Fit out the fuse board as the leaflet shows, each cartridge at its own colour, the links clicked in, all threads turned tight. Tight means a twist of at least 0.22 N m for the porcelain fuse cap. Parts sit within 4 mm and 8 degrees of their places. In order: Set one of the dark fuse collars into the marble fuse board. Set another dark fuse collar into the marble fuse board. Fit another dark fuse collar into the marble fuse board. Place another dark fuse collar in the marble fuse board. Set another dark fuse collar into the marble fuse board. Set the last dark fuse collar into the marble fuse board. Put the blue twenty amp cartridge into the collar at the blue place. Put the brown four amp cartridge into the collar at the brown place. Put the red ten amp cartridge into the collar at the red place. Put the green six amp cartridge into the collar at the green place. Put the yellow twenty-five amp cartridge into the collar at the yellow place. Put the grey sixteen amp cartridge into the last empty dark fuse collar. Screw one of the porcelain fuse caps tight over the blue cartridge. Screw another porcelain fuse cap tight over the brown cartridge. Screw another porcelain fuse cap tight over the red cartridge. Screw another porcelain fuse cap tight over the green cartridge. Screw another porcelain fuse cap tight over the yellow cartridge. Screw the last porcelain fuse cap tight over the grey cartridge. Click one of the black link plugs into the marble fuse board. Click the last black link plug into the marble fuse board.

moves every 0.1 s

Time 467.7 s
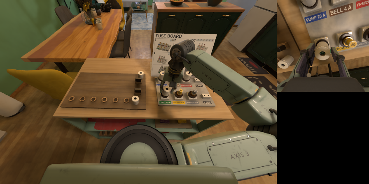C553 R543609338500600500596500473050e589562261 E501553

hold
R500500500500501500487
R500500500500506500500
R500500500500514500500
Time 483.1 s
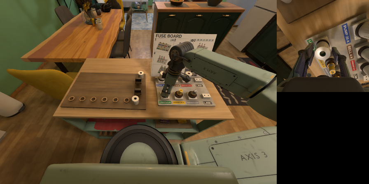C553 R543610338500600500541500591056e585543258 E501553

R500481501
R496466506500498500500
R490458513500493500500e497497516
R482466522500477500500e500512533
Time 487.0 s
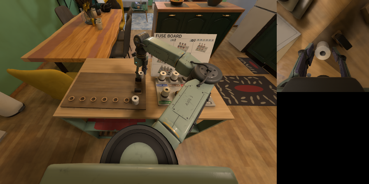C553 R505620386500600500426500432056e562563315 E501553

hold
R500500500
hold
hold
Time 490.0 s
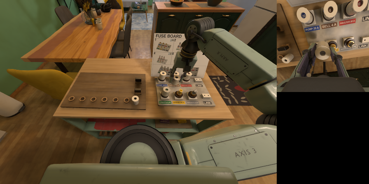C553 R556593344500600501599500486041e586551263 E501553

R530507476499481500500
R522509482499492500500
R514510488
R508509494
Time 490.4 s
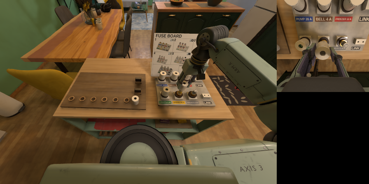C553 R564597337500600500600500497041e588556253 E501553

R504507498
R501505499
hold
R500501500
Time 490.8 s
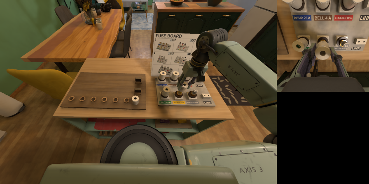C553 R565599337500600500600500497041e589557252 E501553

hold
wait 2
R500502500
R501505500
R501510500
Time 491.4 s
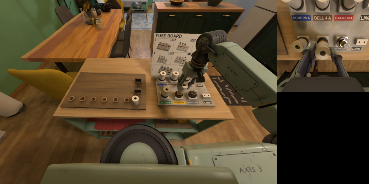C553 R565600337500600500600500497041e589557252 E501553

R500514500
R500515500
R500513500
R500511500
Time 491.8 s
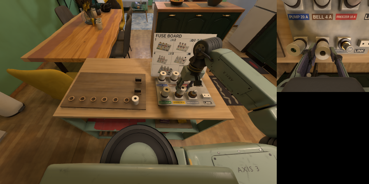C553 R565606337500600500600500497041e589560251 E501553

R500509500
R500505500
hold
hold
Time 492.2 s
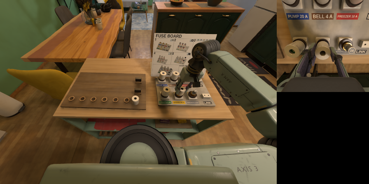C553 R565608337500600500600500497041e590562251 E501553

R501501500500506500500
R501501500500514500500
R501502500500532500500
R500502500500549500500
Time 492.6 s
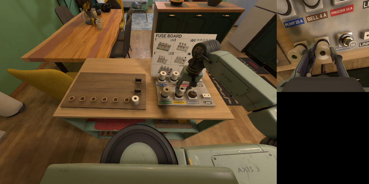C553 R565608337500600500594500466041e589560251 E501553

R500502500500559500500
R501502500500559500500
R501502500500560500500
R501502500500561500500
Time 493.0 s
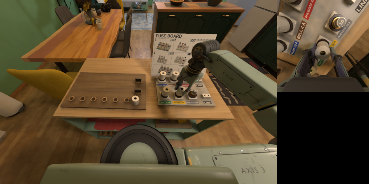C553 R565608337500600500548500412041e588555250 E501553

R500502500500561500500
R500502500500560500500
R500502500500561500500
R501502500500561500500e494480498
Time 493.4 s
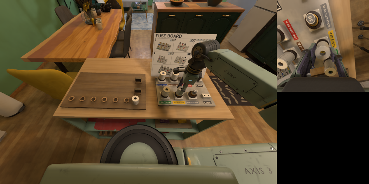C553 R565608337500600500466500406041e587549250 E501553

R501501500500561500500
R501501500500560500500e498493499
R501501500500560500500e500500500
R500501500500560500500e500499500
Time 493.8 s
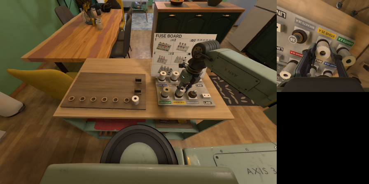C553 R565608337500600500403500475041e586545249 E501553

R501501500500561500500e501502500
R501501500500560500500
R501501500500559500500e500501500
R501501500500560500500e500502500
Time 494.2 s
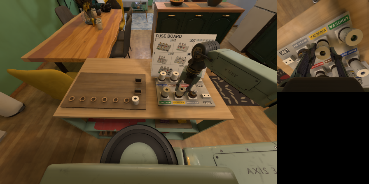C553 R565608337500600500417500556041e586544249 E501553

R501501500500559500500
R501501500500561500500e501502499
R501501500500559500500
R501501500500560500500e501503500
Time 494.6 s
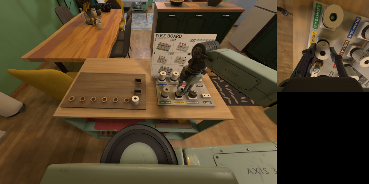C553 R565609337500600500488500599041e585544249 E501553

R501501500500561500500e501502500
R501501500500560500500
R501501500500559500500
R501501500500555500500
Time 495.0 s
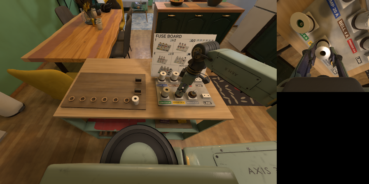C553 R565609337500600500559500581041e585542249 E501553

R501501500500536500500
R501501500500515500500
hold
hold
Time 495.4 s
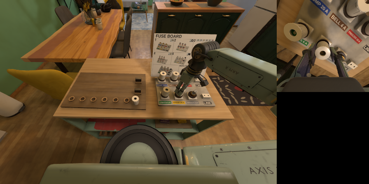C553 R565609337500600500582500558041e583538249 E501553

R501501501500494500510
R501501501500486500509
R500501500500468500500e505514500
R499500500500452500500
